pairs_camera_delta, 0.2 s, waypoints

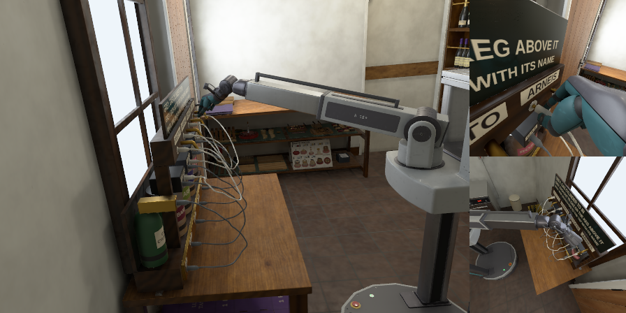R -167 -201 1656, -49 83 27, -30 -45 84, 0, tips 18 37 121, 16 61 122, 7 32 70, -8 29 64, -17 31 57. Base. Camera 798, -8 -94 -34

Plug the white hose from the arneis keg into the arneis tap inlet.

position x=-7 y=+2 z=-2 rotation rx=-0.1 ry=-0.2 rz=+0.0 grip=+1 thumb thumb_x=+4 thumb_y=+28 thumb_z=-15 index index_x=+6 index_y=-30 index_z=-12 middle middle_x=+0 middle_y=+0 middle_z=+0 ring ring_x=-1 ring_y=+1 ring_z=-1 little little_x=+1 little_y=+0 little_z=+1 | base forward=+0 left=+0 turn_left=+0.0
